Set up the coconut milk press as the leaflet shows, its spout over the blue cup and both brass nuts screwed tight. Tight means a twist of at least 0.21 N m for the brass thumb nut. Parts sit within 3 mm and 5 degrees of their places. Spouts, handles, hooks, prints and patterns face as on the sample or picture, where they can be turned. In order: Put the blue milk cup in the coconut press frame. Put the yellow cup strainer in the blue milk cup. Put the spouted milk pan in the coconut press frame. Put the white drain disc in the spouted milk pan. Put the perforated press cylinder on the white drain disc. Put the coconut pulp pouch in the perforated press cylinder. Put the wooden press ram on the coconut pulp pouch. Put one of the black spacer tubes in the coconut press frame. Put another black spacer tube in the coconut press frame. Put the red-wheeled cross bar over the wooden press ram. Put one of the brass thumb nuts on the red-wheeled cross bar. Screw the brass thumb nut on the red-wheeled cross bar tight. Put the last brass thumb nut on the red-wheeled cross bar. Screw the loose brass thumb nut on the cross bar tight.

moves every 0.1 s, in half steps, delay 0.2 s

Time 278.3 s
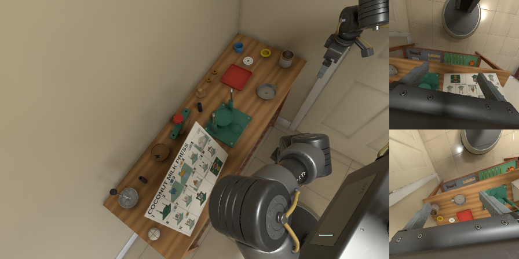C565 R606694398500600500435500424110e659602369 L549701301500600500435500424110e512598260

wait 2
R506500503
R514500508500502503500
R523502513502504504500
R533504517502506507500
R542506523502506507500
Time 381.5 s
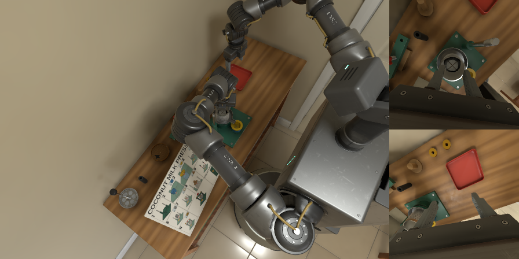C565 R522738443499600501574500568078e577644447 L506746389502598517599500487042e479654326

R399550486516524513500 L402452471496500501500
R396552483519526513500 L391472458493500501500e463468453
R398554482519526513500 L388492448492500499500
R401556482520526512500 L392500444490500501500
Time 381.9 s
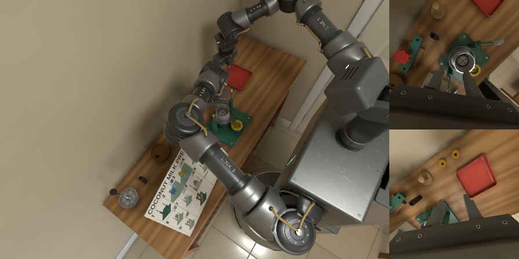C565 R505746441493599510582500557044e562652440 L492735385502599515599500487042e473647318

R403558485520526512500 L396508442491500502500
R409560485519524510500 L396510436491500502500
R428562490516520507500 L401516429493500501500
R448562491512514505500 L405520426491500502500
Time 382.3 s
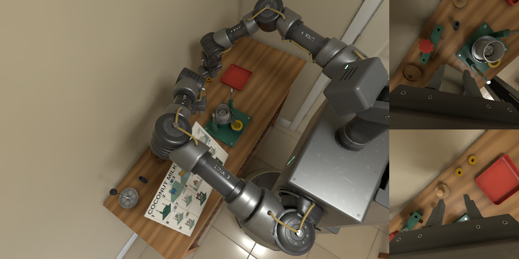C565 R486757438489596524591500542044e545663427 L471736375501600509599500487042e465646309

R473550496508508504500 L413526419491500502500
R492534499 L420528415491500502500
R500516503 L428532409493500501500
L435534408493500501500
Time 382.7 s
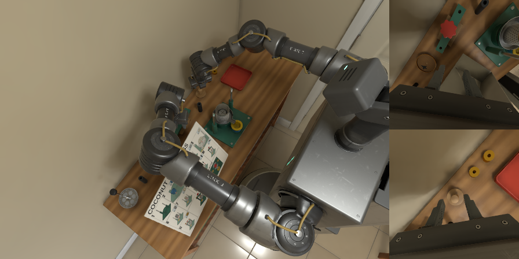C565 R477768436489594532594499533044e537673418 L452740359501600504599500487042e458647298

L443534414
R500500497 L452530425
L466522448
L478512468
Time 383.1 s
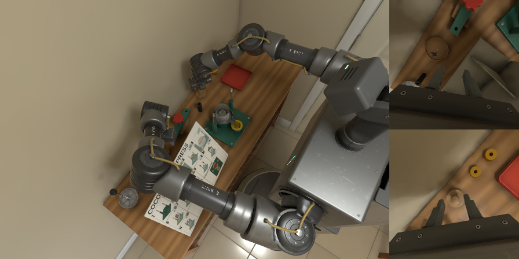C565 R477769436489594532594500534044e537673418 L440747342500600500599500487042e452651287

L491504487
hold
hold
hold
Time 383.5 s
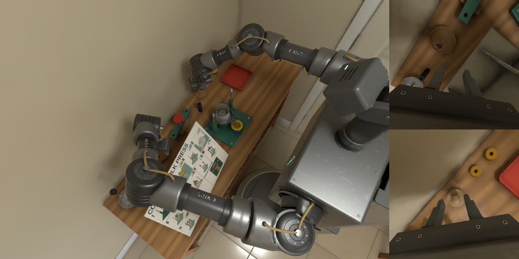C565 R477770436489594532594500534044e537673418 L436749336500600500599500487042e451651283

R500512500
R500524500
R502538499
R500540500
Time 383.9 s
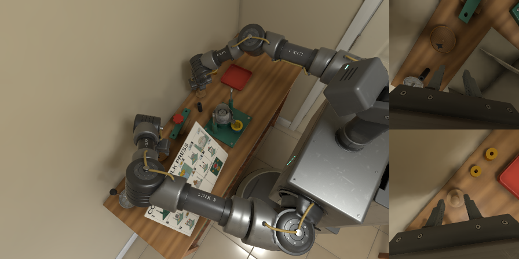C565 R477772436489594532594500534044e537675417 L436749336500600500599500487042e451651283

R499534498
R500522500
R500512500e506518500
R503508500e505514503
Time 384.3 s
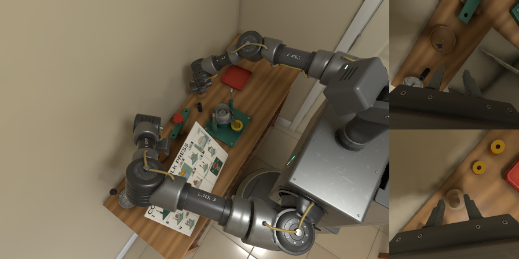C565 R477778436489594532594500534044e536680415 L436749336500600500599500487042e451651283

Re507512505
R500500500
hold
R499500498500500500474
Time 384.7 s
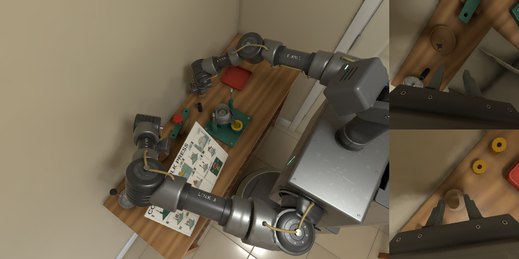C565 R477779436489594532594500534044e537683416 L436749336500600500599500487042e451651283

hold
hold
hold
hold
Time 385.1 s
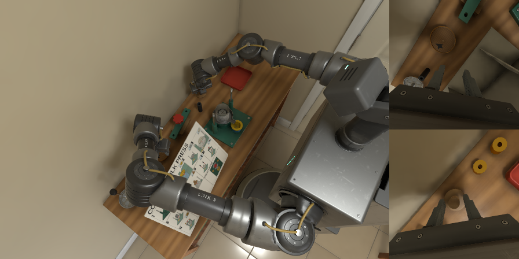C565 R477779436489594532594500534027e537683416 L436749336500600500599500487042e451651283

hold
hold
R500500500500500500494
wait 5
R502484499
R505464496
R513436484
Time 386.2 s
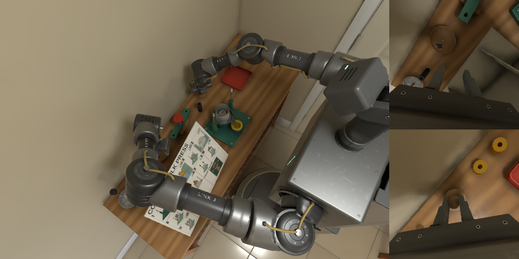C565 R477779436489594532594500534023e537683416 L436749336500600500599500487042e451651283

R523420468500496500500
R532412452500488500500
R540416439500482500500e524428535
R545420433499480498500e522430526
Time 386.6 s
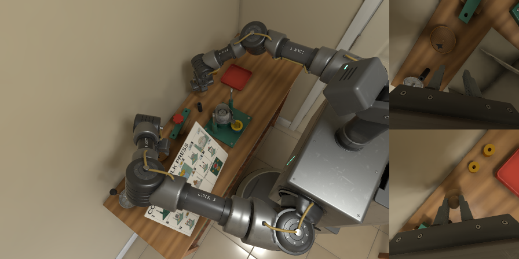C565 R481765431487594532593500537023e541671423 L436749336500600500599500487042e451651283

R544422431499480498500e521430519
R544422431499478498500e516418507
R543422430500478500500e512414498 Le503494503
R546426427499480498500e507410486
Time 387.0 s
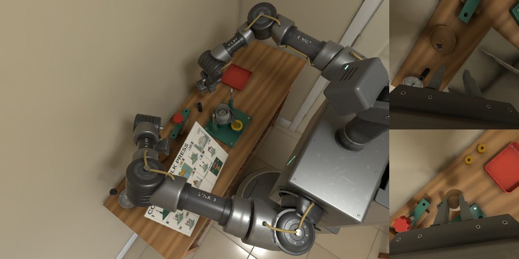C565 R489749417482594530587501550023e545657427 L436749336500600500599500487042e451652283

R547434423499480498500e503418479
R552450416500486497500e493424464
R553470414e480438449
R545498423e471470451
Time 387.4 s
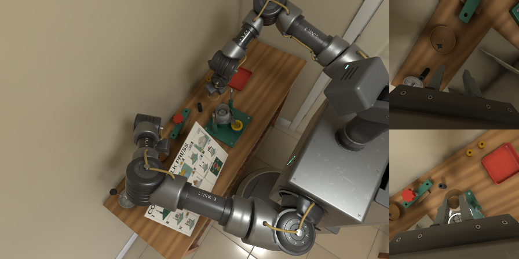C565 R497737405479594527580501560023e546644425 L436749336500600500599500487042e451650284

R535522439e470502465
R521532463e476520481
R510528484e485518492
hold
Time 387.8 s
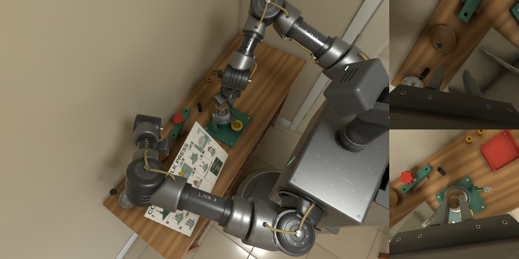C565 R505738390479594528580500561023e541638416 L436749336500600500599500487042e451651283

R500506500
hold
hold
hold
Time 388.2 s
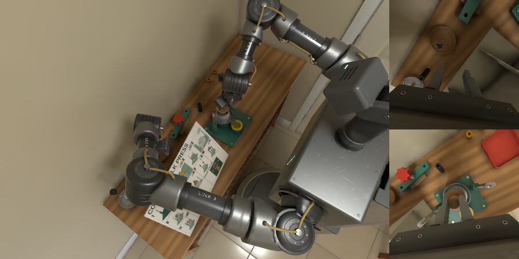C565 R505740390479594527580500560023e540640415 L436749336500600500599500487042e451651283

R502502499
R503506497500498500500
R503510497
R500510497
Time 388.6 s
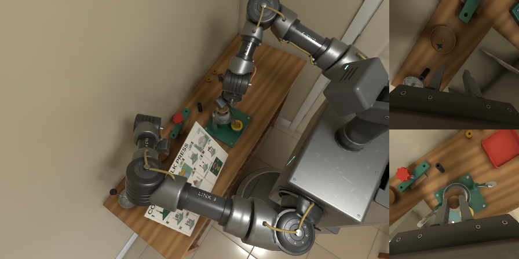C565 R506741390479594527579500561023e540640415 L436749336500600500599500487042e451651283

R500510497
R500512500
R500512500
R500510500
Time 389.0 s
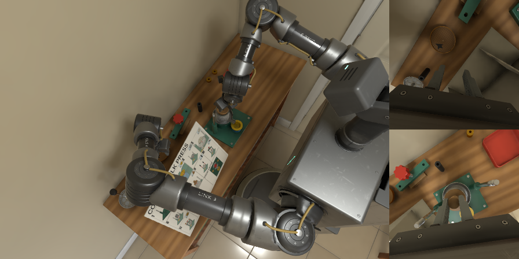C565 R506743389479594527579500561023e539642415 L436749336500600500599500487042e451651283

R502510499
R502510499
R500512500
R500512500
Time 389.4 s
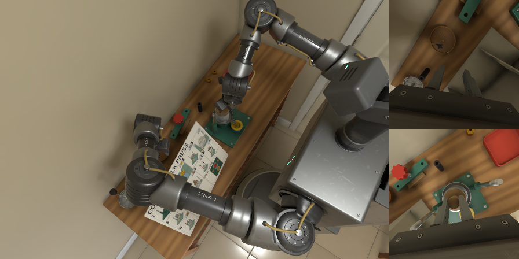C565 R506745389479594527579500561023e538644415 L436749336500600500599500487042e451651283

R500512500
R500510500
R500510500
R502510499
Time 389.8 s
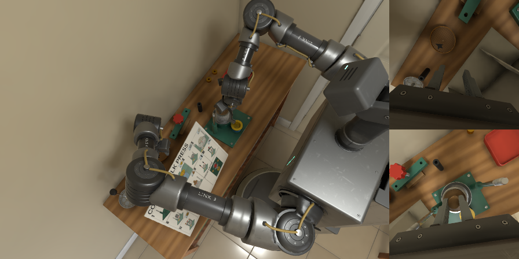C565 R506748389479594527579500561023e538646415 L436749336500600500599500487042e451651283

R502510499
R501510502
R501510502
hold
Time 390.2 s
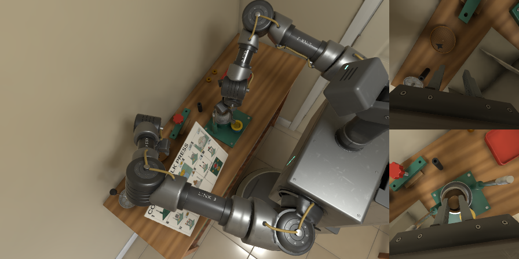C565 R506750389479594527579500561023e537648415 L436749336500600500599500487042e451651283

R500504500500500500511
hold
hold
hold
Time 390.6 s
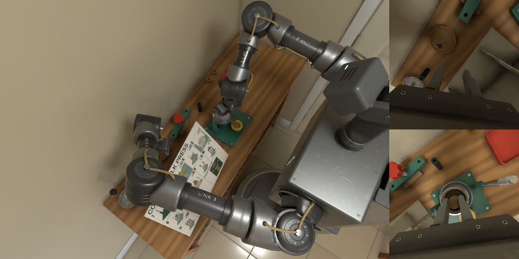C565 R506751389479594527579500561033e537649415 L436749336500600500599500487042e451651283

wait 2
R500486500 L489500491
R501468502 L473500478
R499448511495500497500 L451502458
R497440524488500492500e544450536 L434506441e485520458
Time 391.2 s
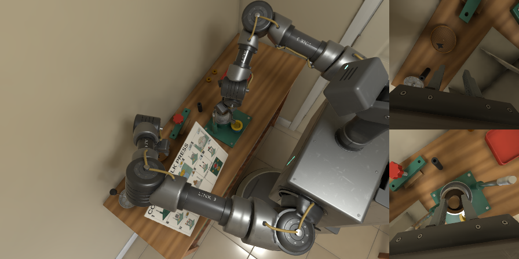C565 R506749390479594527579500561034e537648415 L434749335500600500599500487042e451651283

R494444552481500487500 L425514433
R495458578479500484500 L420522434e486534462
R498476596477500483500 L420534439e489544475
R502492601477500483500 L426544447
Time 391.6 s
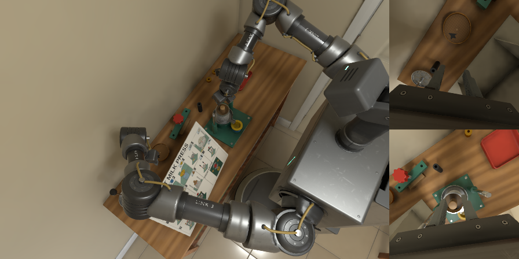C565 R505738398487598517579500561034e549639426 L419752322501600500599500487042e448655274

R506500603477500483500 L441552458
R510500599480500486500 L457552471e501554507
R513498589487500490500 L479542484
R512500573 L492530494
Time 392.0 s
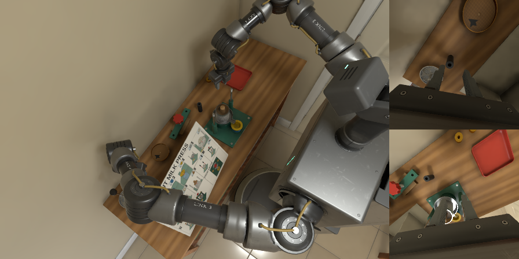C565 R506737418498600502579500561034e560641436 L407761314501600500599499487042e447665274

R510500552
R507500533
R503498516 L500500500
hold
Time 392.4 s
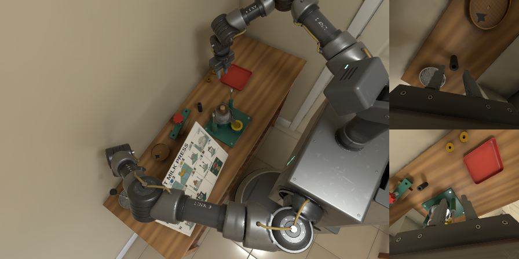C565 R508737430500600499579500561034e563642439 L406765313500600500599500487042e448669275

hold
hold
L500498500
R500500500
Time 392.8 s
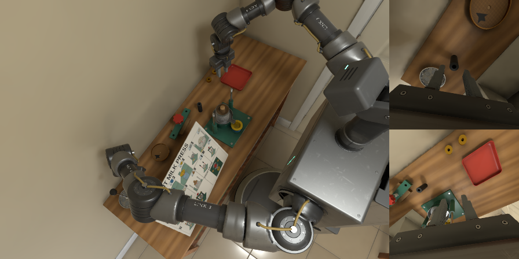C565 R508737431500600500579500561034e564642439 L406765313500600500599500487042e448669275

hold
L500498500
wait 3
L500514500
L500530500
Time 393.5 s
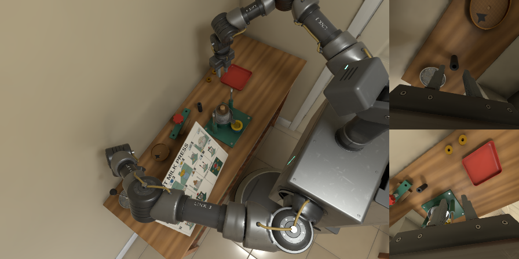C565 R508737431500600500579500561034e564642439 L406765313500600500599500487042e448669275

L502548499
L501552502
L500544500
L500528500
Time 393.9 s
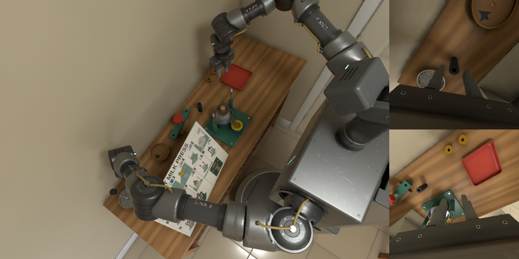C565 R508737431500600500579500561034e564642439 L406773313500600500599500487042e448675277

L502516499
hold
L500502500
hold
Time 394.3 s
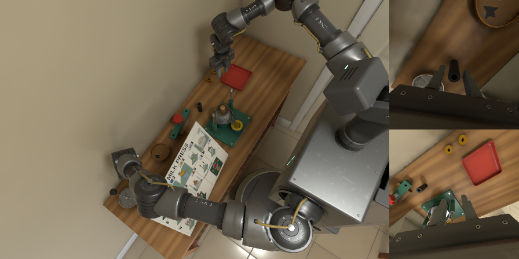C565 R508737431500600500579500561034e564642439 L406777313500600500599500487042e449678278

L500500500500500500476
hold
hold
L500500500
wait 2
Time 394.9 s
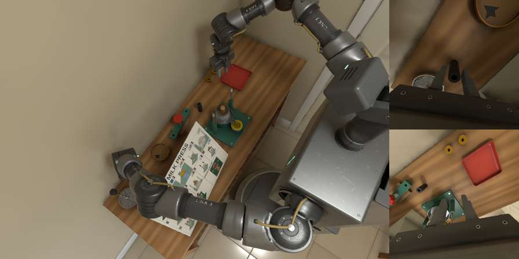C565 R508737431500600500579500561034e564642439 L406777313500600500599500487024e449678278

hold
L500500500500500500493
L500500500500500500504
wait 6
L502502499
hold
hold
hold
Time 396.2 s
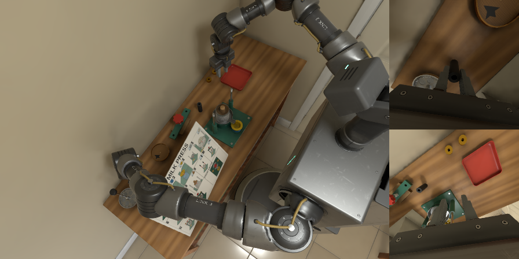C565 R508737431500600500579500561034e564642439 L406777313500600500599500487023e449678278

L501484502
L507462505
L520432520
L539416537
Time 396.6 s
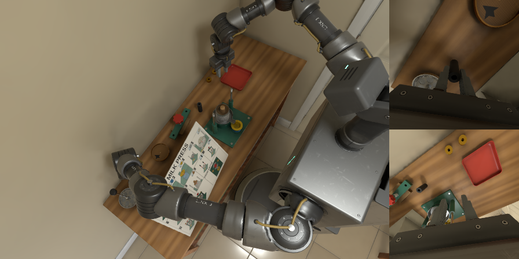C565 R507737431500600500579500561034e564642439 L406774313500600500599500487023e448675277

L555412556
L566420565
L574430571
L575436573
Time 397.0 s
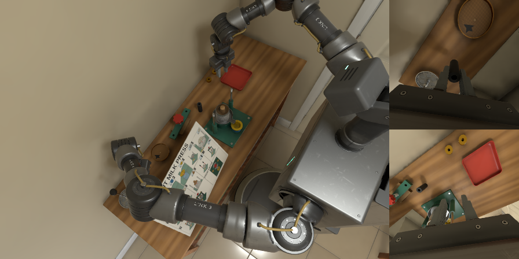C565 R508737431500600500579500561034e564642439 L416758323500600500599500487023e448663276

L576438574
L576438574
L575438573e523452549
L575436573e530442554
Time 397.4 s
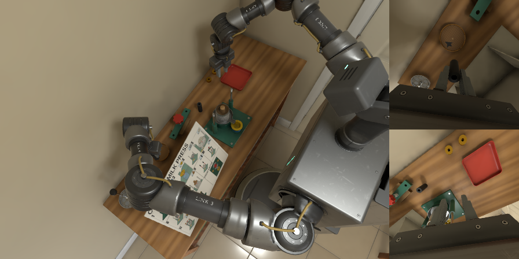C565 R508737431500600500579500561034e564642439 L431745337500600500599500487023e450656283

L574434571e534442555
L575434570e541438557
L577432569
L578434567e548446556
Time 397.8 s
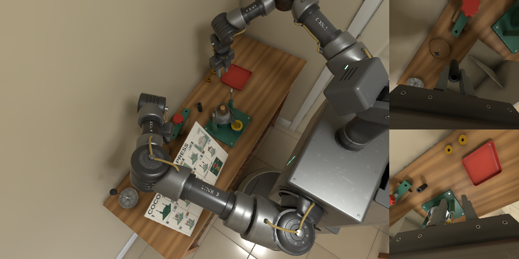C565 R508737431500600500579500561034e564642439 L445733351500600500599500487023e457644294

L584436565e551446554
L587442560e553450550
L595448553e550458544
L601458545e552458540
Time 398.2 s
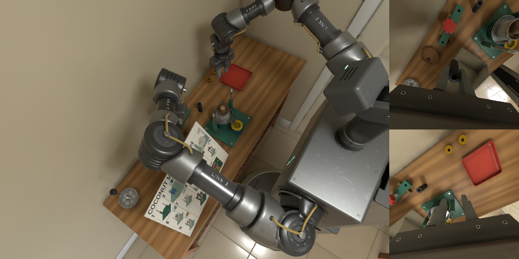C565 R508737431500600500579500561034e563642439 L461720364500600500599500487023e467634305

L611470535e547464534
L616484525
L606502517
L588514514
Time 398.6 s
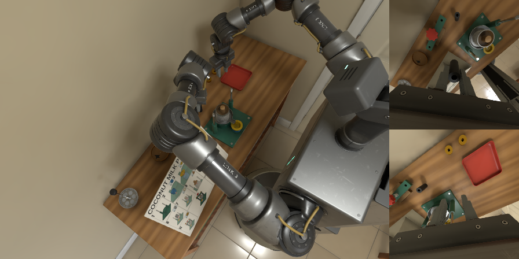C565 R508737431500600500579500561034e564642439 L483714372500600500599500487023e476627312

L555524509
L527524504
L508518501
hold
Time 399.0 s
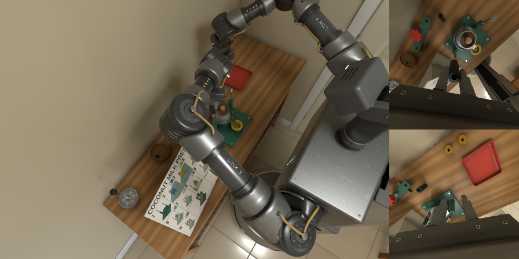C565 R508737431500600500579500561034e564642439 L495718374500600500599500487023e479629317

hold
hold
hold
L499504498
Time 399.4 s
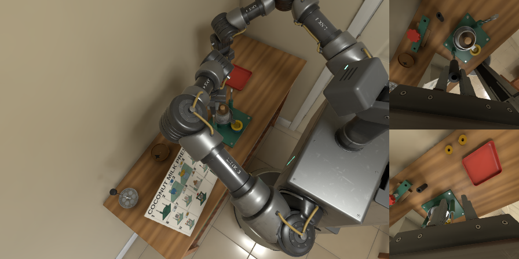C565 R508737431500600500579500561034e564642439 L496719374500600500599500487023e479630317

L499508496
L499512496
L499510498
L500512500
L500512500
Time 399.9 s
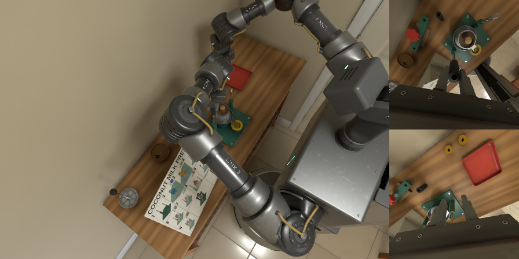C565 R508737431500600500579500561034e564642439 L495720373500600500599500487023e478631317

L502512499
L500510500
L500512500
L500512500
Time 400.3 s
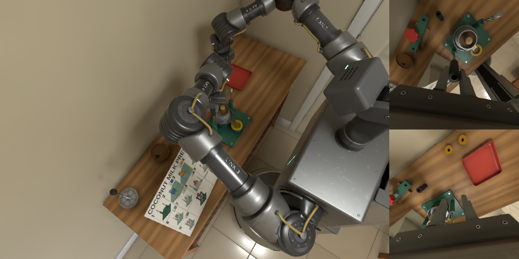C565 R508737431500600500579500561034e564642439 L496723373500600500599500487023e478633317

L502512499
L500510500
L499512498
L499512498
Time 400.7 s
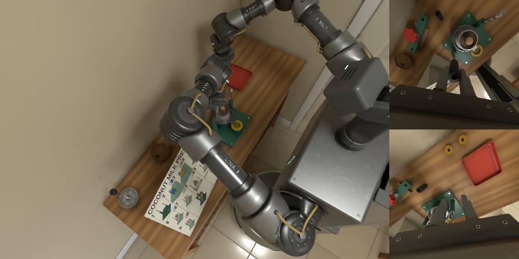C565 R508737431500600500579500561034e564642439 L496725373500600500599500487023e478634318

L502512499
L500510500
hold
L500500500
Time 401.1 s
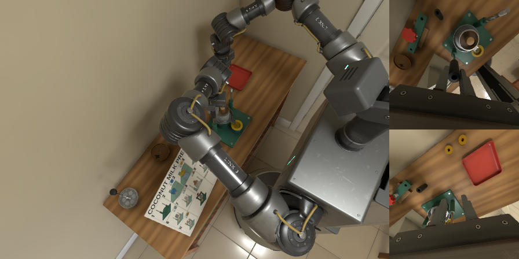C565 R508737431500600500579500561034e564642439 L495727373500600500599500487023e477636318

hold
hold
hold
hold
